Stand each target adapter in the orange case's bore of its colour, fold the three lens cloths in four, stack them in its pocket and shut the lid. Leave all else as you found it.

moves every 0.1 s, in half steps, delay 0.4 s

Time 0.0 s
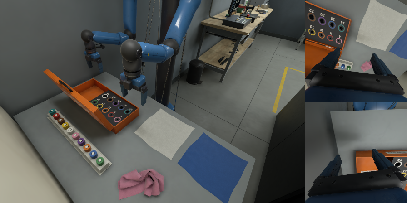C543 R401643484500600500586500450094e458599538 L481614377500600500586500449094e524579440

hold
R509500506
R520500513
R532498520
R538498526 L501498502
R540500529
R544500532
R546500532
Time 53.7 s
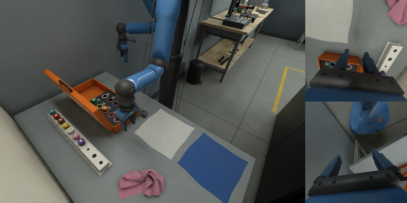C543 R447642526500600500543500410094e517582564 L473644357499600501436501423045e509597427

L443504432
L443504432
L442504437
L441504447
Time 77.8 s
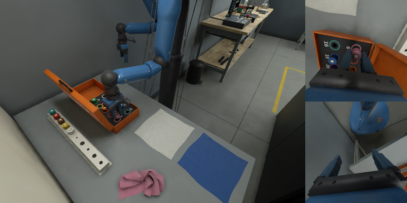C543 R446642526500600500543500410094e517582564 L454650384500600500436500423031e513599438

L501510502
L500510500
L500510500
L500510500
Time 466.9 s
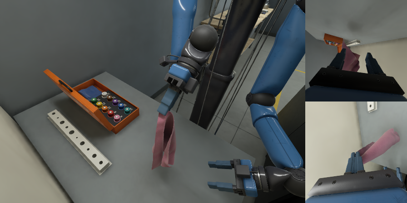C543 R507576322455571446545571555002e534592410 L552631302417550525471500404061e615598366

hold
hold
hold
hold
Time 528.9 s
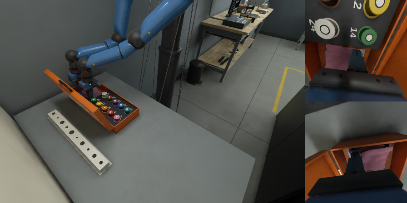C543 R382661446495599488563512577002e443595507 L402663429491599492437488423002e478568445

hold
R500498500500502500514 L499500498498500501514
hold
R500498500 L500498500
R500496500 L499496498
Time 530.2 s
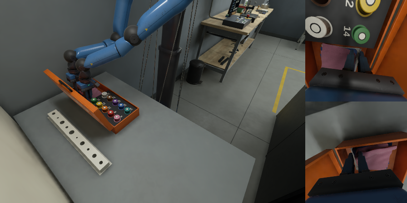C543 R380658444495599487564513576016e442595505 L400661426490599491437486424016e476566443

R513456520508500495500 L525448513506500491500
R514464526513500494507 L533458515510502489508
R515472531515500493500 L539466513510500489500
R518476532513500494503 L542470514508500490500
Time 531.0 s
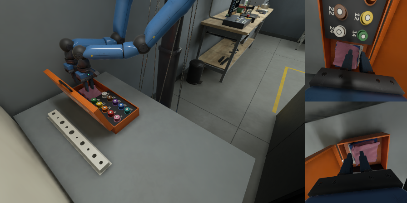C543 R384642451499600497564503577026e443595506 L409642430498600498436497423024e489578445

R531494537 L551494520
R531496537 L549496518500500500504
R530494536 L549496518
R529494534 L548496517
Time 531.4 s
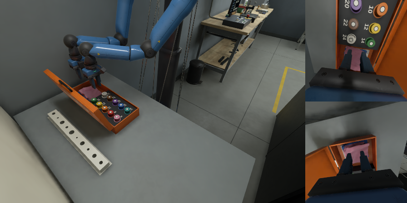C543 R390640459500600500564500577030e448597511 L420640434500600500436499423028e499586447

R518496522 L530496510
R507500507500500500503
hold
L497502499
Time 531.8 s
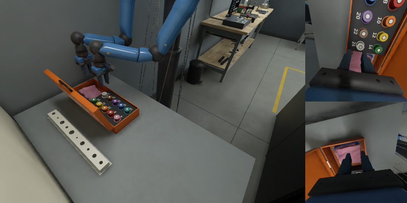C543 R396639467500600500564500577030e455598517 L431639438499600499436499423032e509591450

hold
R500498500500500500503
hold
hold
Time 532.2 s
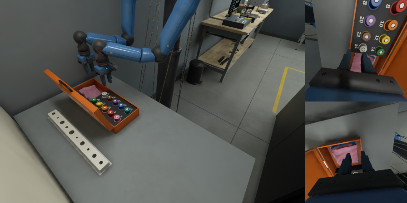C543 R397639468500600500564500577030e456599518 L432639438500600500436499423032e510592450

hold
hold
hold
hold
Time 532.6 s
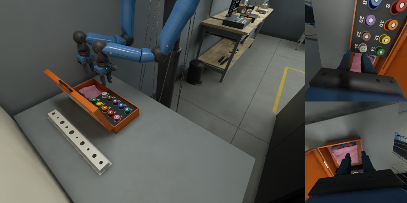C543 R397639468500600500564500577033e456599518 L432639438500600500436499423032e510592450

hold
L500500500
hold
hold
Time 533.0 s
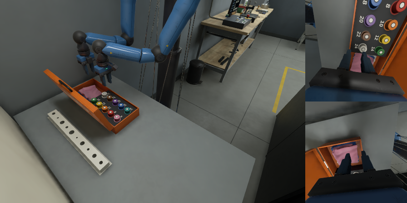C543 R397639467500600500564500577033e456599518 L432639438500600500436499423032e510592450

R498502497 L505498497
R495504492 L513498494
R491508486 L527500490498500501500
R488512481498500501503 L543498485
R485514476 L558498480498500501500
R483516473498500501505 L569498475497500502500
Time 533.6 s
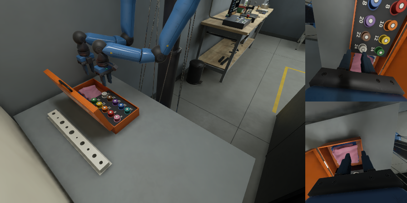C543 R397639467500600500564500577033e455598518 L433639438500600500436499423032e511592450

R483516473497500499500 L580498469497498502500
R483516473496500500500 L586498467497500502500
R483518473 L586498467497500502500
R483518473498500501500 L586496467495500503500
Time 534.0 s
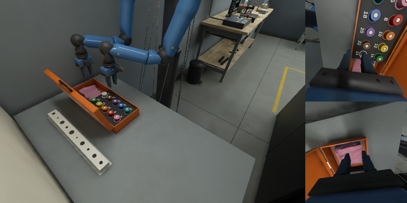C543 R393643462500600499564501577038e452598515 L445638433498600498436497423032e523596450

R483520477498500501500 L587498466
R486524481498500501503 L587498466497500502500
R488528484 L586500464
R489530486 L584502461496500500500
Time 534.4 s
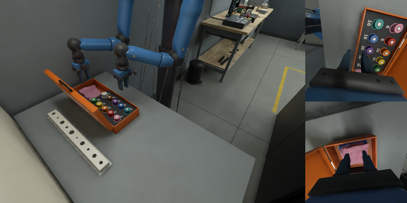C543 R389647456500600497564502577038e448597511 L464638426495600495436493423032e540599453

R491532489 L583504459
R493534493 L583504459
R495534496 L582506458498498501500
R498532497 L582506458497498502500
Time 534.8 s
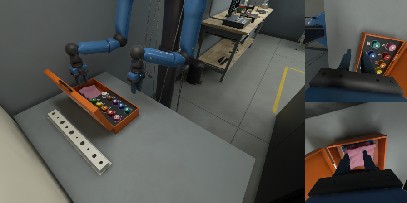C543 R386653452500600496564503577041e445596508 L483638418494600493436491424032e554598460

R499528498 L584504457496500500500
R500524500 L582504458
R500522500498500501497 L577504461497500499500
R500520500 L571504462
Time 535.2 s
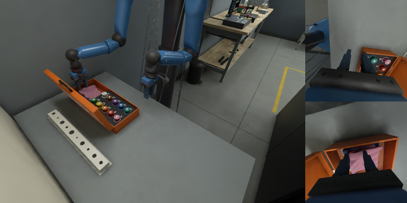C543 R385661450500600496564503577041e444595507 L502639409492599492437489423032e560596470

R501516502 L558504468498500501500
R500512500 L543502475498500501500
R500508500 L530502484
R500504500 L518502491
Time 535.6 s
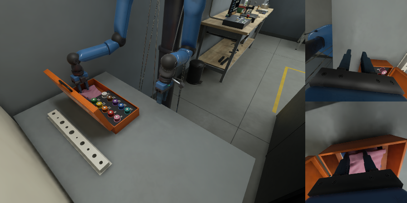C543 R385666450499600496564504577038e444595507 L519639400492599490437487424032e556596478

L508500495
R500500500500500500503
hold
hold
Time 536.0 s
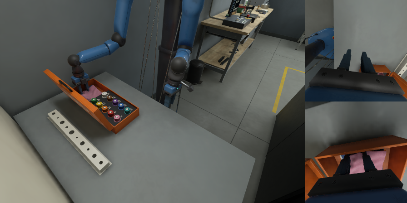C543 R385667450499600496564504577038e444595506 L526640396491599490437486424032e552596478

hold
hold
R500502500500500500497
hold
hold
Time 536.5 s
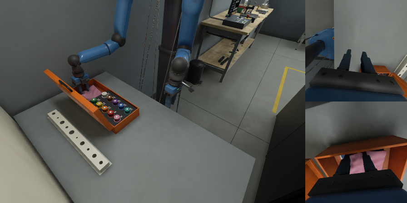C543 R385667450499600496564504577041e444595506 L526640396491599490437486424032e552596478

hold
R500494500
R500490500
R501482502
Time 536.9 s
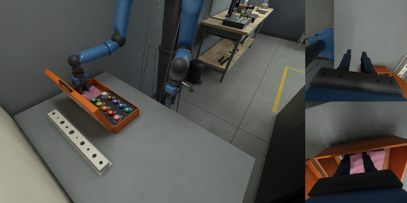C543 R385668450499600496564504577038e444595506 L526640396491599490437486424032e552596478

R501470502502500499503
R500458500
R500450500
R502446499498500501500
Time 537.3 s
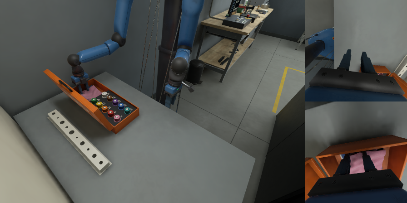C543 R385665450499600496564504577038e444595507 L526640396491599490437486424032e552596478

R504442495
R509442487498498504500
R513444480494498506497
R518446477494500506500
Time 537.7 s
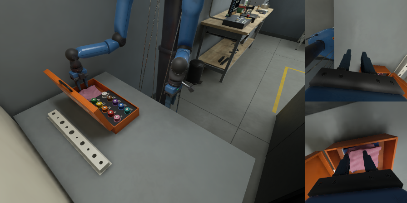C543 R386653450499600495564504577041e445596507 L526640396491599490437486424032e552596478

R520448476494502506500
R520448476493500507500
R519446474493500507497
R519446474493500507500
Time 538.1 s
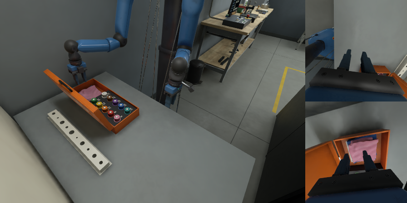C543 R388642447495600492563509577038e446596507 L526640396491599490437486424032e552596478

R519446474493500507500
R517448475493500504500
R518448472493500504497
R516452466493500507500
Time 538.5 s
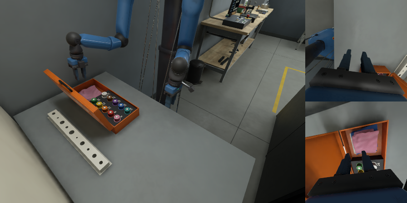C543 R393630441489599487563517576035e448596507 L526640396491599490437486424032e552596478

R515456460493500507500
R513458456493500504500
R512462452495500503497
R511464450494500506500
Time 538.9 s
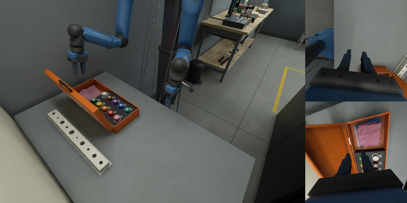C543 R396619434485597482562524575032e448596504 L526640396491599490437486424032e552596478

R511464450494500506500
R511462450493500504500
R511462450493500504496
R510466449495500503500
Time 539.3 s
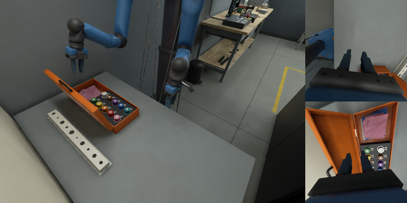C543 R399609423480595477561531573029e446593497 L526640396491599490437486424032e552596478

R507470448495500503500
R501478445
R494488445500500500500
R491496444502500499500
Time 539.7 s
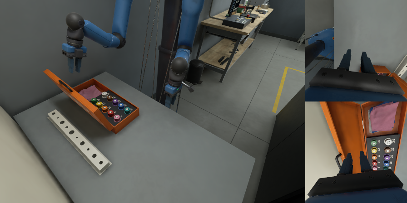C543 R402602413478594473560535572025e445590489 L526640396491599490437486424032e552596478

R490498450502498499500
R492498460502498499500
R492498469501500497500
R496500479
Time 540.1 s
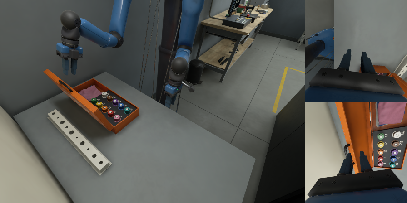C543 R401599400477594473560535572025e442585479 L526640396491599490437486424032e552596478

R498500489500500500500
R500498496
hold
hold
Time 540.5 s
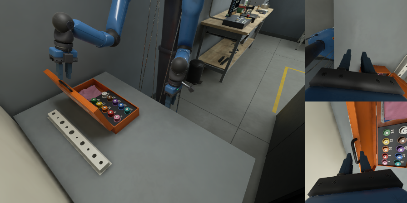C543 R399599393479594474560534573025e440581473 L526640396491599490437486424032e552596478

hold
R499504498
R499510498500500500497
R498514497
R495518496
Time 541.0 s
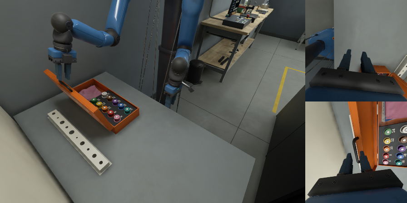C543 R399599392478594474560534573025e440580473 L526640396491599490437486424032e552596478

R494520494
R497520495
R497518495498500501500
R497514495
